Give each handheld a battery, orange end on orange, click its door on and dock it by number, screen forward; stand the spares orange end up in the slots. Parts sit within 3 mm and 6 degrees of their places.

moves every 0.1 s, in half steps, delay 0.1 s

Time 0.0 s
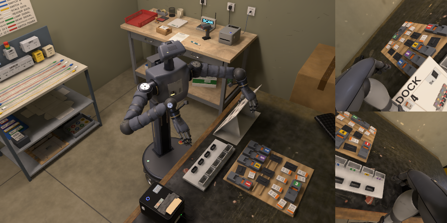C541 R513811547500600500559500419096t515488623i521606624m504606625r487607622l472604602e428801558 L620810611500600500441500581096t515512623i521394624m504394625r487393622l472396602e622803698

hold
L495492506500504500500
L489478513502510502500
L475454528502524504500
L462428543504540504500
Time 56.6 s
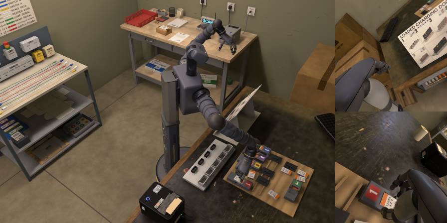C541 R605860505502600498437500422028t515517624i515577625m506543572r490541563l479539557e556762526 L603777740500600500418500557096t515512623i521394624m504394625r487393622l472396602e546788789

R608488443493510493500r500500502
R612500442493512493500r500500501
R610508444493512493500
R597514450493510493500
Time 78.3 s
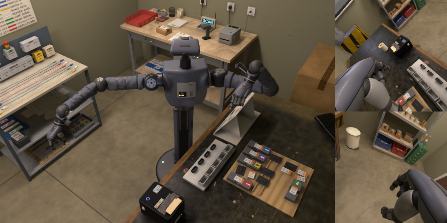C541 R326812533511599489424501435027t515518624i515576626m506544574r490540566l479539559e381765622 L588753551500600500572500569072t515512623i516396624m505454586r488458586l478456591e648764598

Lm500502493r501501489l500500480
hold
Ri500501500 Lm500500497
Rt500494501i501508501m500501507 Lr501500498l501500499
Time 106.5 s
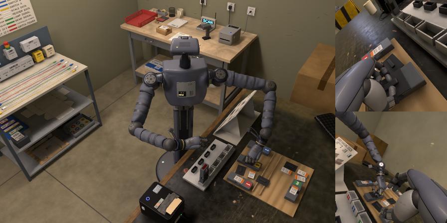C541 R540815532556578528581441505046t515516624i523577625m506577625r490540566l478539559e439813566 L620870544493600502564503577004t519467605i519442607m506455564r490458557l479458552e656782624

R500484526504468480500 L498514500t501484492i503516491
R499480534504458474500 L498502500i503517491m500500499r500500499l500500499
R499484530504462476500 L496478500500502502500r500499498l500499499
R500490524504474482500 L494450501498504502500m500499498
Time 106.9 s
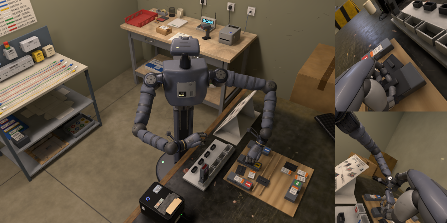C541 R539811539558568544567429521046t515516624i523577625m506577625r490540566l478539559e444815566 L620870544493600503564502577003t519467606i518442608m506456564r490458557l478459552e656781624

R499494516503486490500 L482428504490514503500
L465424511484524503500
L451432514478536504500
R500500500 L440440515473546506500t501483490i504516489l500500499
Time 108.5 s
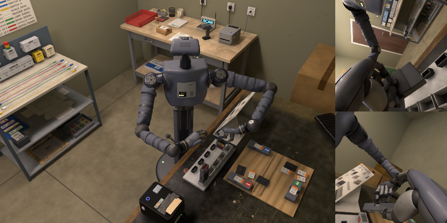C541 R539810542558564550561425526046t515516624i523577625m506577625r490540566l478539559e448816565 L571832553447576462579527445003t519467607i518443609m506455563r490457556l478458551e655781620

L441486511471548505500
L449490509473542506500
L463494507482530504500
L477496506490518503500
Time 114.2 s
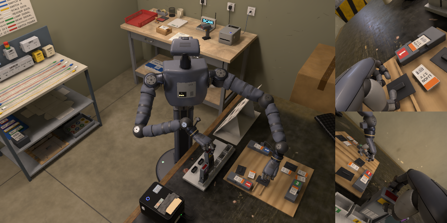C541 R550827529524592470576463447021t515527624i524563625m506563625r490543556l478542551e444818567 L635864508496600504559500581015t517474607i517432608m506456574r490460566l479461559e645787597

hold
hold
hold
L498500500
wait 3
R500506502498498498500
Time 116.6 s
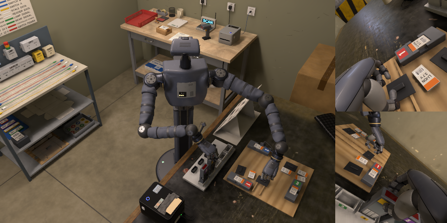C541 R555835523514599492580484442021t515527624i524563625m506563625r490543556l478542551e453812562 L634865508496600503559500581015t517474607i517432608m506456574r490460566l479461559e645787596

R500498502500500500500
hold
Rt504535485i497482493m500484492
R500504500t503531488i498484495m500486494 L500508502
R500510498t502523493i499489497m500490496 L498516502
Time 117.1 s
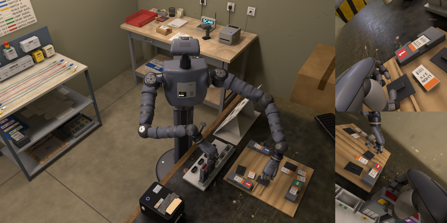C541 R555835523514599492580484442021t515527624i523563625m506563625r490543556l478542551e454812562 L634864508496600503559500581015t517474607i517432608m506456574r490460566l479461559e645787596

R498516498t500508498i500496499m499496499 L498526500
R498514500t500499500i500501500m499500500 L498532500
R500508500t500499500i499502500m499502500 L498532500
Rt500498500i499503500m500503500 L500526500t500496500i500504500
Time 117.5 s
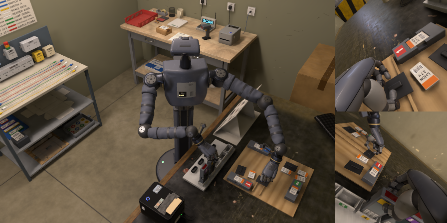C541 R555837523514599492580484442024t515525624i524564626m506564626r490543556l478542551e453814562 L634870508496600504559500581015t517474607i517432608m506456574r490460566l479461559e643790595

Rt500497500i500504500m500504500 L500520500t501495500i501505500
Rt500492500i500509500m500510500r500498504l500498504 L500512500i501505500
R498492500i500508500r500499503l500499503 L500506500i500505500
R498480502t500499500i500503500m500503500r500498507l501498505 Li500505500
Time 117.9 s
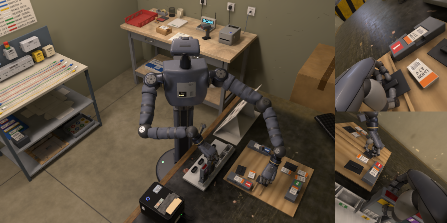C541 R555838523514599492580484442033t515521624i524569626m506569626r490543557l478541552e454814562 L634874508496600503559500581009t518470607i518436608m506456574r490460566l479461559e642792594

R496462504501494494500t500498500i500504500m500504500r500499504l500500503 Lt500498500i501505500
R491450509501486488500r500500504l500500503 Lt500497500i501505500
R481444514504472480500r500500502l500500502 Li500501500
R472446524505458470500r500500502 Lt500497497i500504497m500500499r500500499
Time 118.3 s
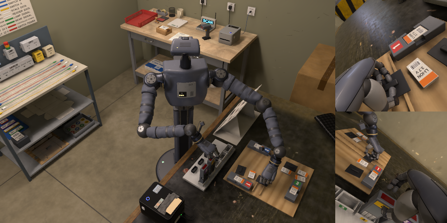C541 R554831524518598493582481446044t515517624i523576626m506576626r490541563l478540557e451812562 L634874508496600503559500581004t518468607i519442609m506456574r490460566l479461559e642793594

R465450529506446460500r500500502l501500501 Lt500493495i501508494m500500497r500500497l500500498
R461458531508440455500r500500502l501500501 Lt501490494i502511493
R461462531508436451500r500499501 Lm500500497r500500497l501500497
R463466531508436451500r500499501l500499501 Lt501489495i503512494m500500497r500500497
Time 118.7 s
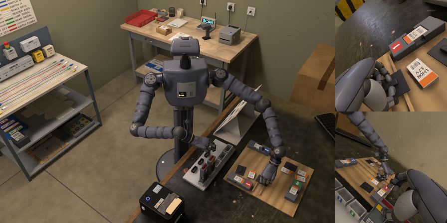C541 R548820530543590508589460477046t515516624i523577626m506577626r490541565l479540558e440812565 L634874508496600503559500581003t518467606i518442608m507456572r490460564l479461558e642793594

R465470531509436449500 Lm500500497l501499498
R467474531508436451500 Lm500500497r500500497l500500498
R469480529506440454500
R476486524505448462500 Lm500500497r500499497l500500498
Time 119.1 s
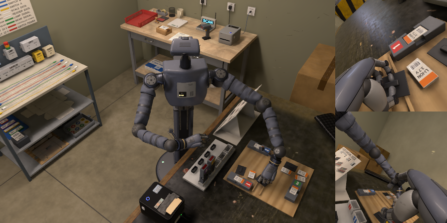C541 R541813538561570537571431512046t515516624i523577626m506577626r490540566l478539559e444819569 L634874508496600503559500581002t518467606i524443608m507456568r490460561l479460555e642793594

R482494518504462474500
R489496511503476484500 Lt502489494i496512493m500500497r500499498l500499498
R495498506503488492500
Li496512492m500499498r499499498
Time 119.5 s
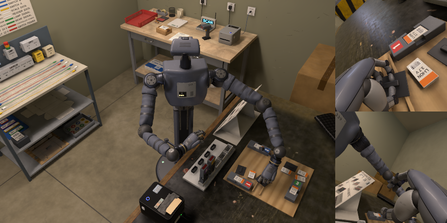C541 R537810542561555556550417527046t515516624i523577626m506577626r490540566l478539559e453820567 L634874508496600503559500581002t518467607i525443608m507456565r490459558l479460553e642793594

hold
Lt503488494l500499499
hold
hold
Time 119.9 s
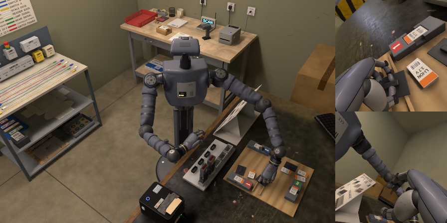C541 R537810542561554558548417527046t515516624i523577626m506577626r490540566l478539559e454820567 L634874508496600503559500581003t518467607i523443608m507455563r490458556l478459552e642793594

hold
hold
hold
R500502502 L500492500t503491495i497510493r500499500
L500480504t503492496i497509495
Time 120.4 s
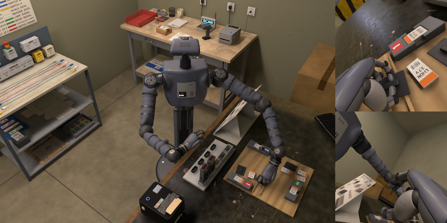C541 R537810542561554558548417527046t515516624i523577626m506577626r490540566l478539559e454820567 L634874508496600503559500581003t518467607i523443608m507455563r490458556l478458551e642793594

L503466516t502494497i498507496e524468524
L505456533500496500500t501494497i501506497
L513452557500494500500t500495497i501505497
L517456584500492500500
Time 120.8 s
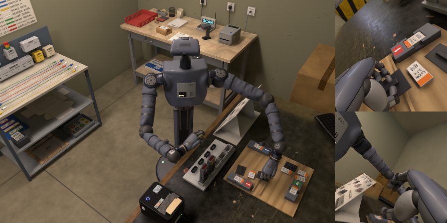C541 R537810542561554558548417527046t515516624i523577626m506577626r490540566l478539559e454820567 L635867513496600503558500582003t520467607i519443608m507455563r490457556l478458551e646787599

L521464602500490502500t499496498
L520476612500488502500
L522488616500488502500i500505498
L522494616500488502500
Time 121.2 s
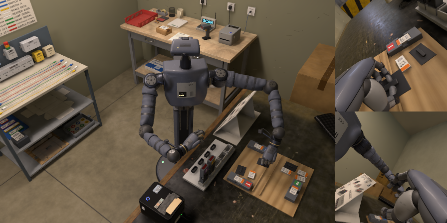C541 R537810543561554558548417527046t515516624i523577626m506577626r490540566l478539559e454820567 L639860535496600502551500586003t520467606i519442608m507455563r490457556l478458551e656778621

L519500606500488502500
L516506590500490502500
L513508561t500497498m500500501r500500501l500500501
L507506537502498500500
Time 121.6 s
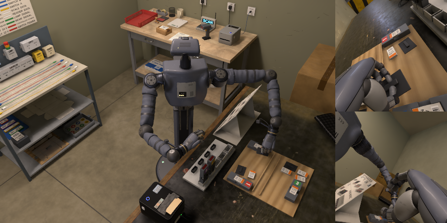C541 R537810543561554558548417527046t515516624i523577626m506577626r490540566l478539559e454820567 L643860556495600501544501590003t519467607i518442609m507455563r490457556l478458551e658770641

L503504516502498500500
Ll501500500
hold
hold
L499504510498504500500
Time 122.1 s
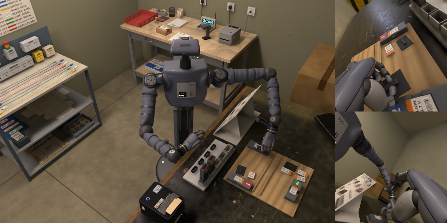C541 R537810543561554558548417527046t515516624i523577626m506577626r490540566l478539559e454820567 L644861559495600502543501590003t520467606i518442608m507455564r490457557l478458552e658769644

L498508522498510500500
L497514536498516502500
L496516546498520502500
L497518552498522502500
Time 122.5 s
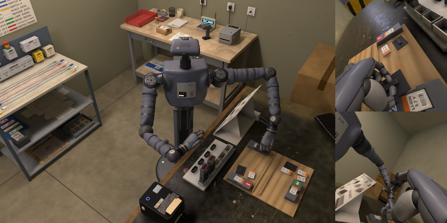C541 R537810543561554558548417527046t515516624i523577626m506577626r490540566l478539559e454820567 L643863563494600501549502587003t520467606i518442608m507455564r490457557l478458552e658768646

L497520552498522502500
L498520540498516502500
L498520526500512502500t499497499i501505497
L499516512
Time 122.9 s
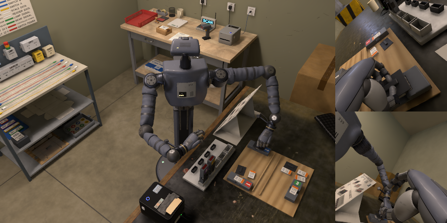C541 R537810543561554558548417527046t515516624i523577626m506577626r490540566l478539559e454820567 L643867573493600500561504579003t520467606i518442609m507455564r490457557l478458552e658767648

L500512504
L500506500
hold
hold
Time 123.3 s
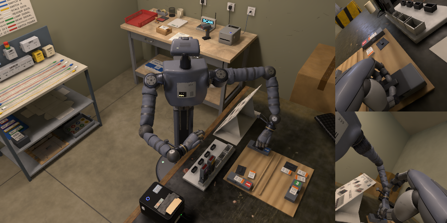C541 R537810543561554558548417527046t515516624i523577626m506577626r490540566l478539559e454820567 L643869575493600500563504577004t519467607i518442608m507455564r490457557l478458552e658768647

R500500498
L500504500
L500510500
L500516500
L500520500
L500524500
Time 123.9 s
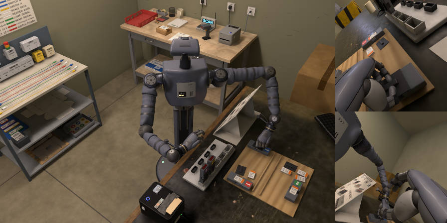C541 R537810543561554558548417527046t515516624i523577626m506577626r490540566l478539559e454820567 L643870575493600500563504577004t519467606i518442608m507455564r490457557l478458552e658768647

hold
hold
L498522498
R504500496
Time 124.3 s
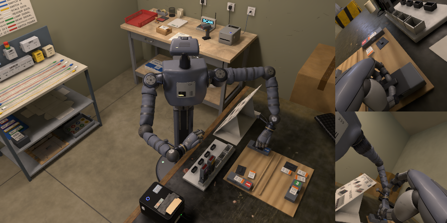C541 R536810543561554558548417527046t515516624i523577626m506577626r490540566l478539559e454820567 L643870575493600500563504578004t519466605i518441607m507455564r490457557l478458552e658768647

Lt499496499i501507498m500501501l500501501
Lt500491496i502512495r500501501
L498520498t500485493i503517492
L498512498t501484492i504517491m500499499r500500499l501500499
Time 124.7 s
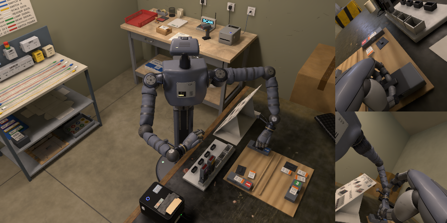C541 R536810543561554558548417527046t515516624i523577626m506577626r490540566l478539559e454820567 L643870575493600500563504578003t519466605i518441607m507456565r490458558l478459553e658768647

L498502498
L496478498500502500500m500499498r500499498l500499499
L492450497498504500500
L480424496494514501500e494480540
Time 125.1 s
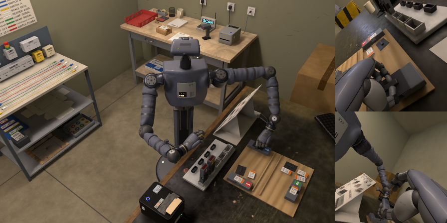C541 R537810542561554558548417527046t515516624i523577626m506577626r490540566l478539559e454820567 L642867574493600500564504577003t519467606i518442608m507455563r490457556l478459551e658768648

L462412495490524503500e494488540
R498500502 L443406491484536503500
L429410486482546504500
L423416483480552504500
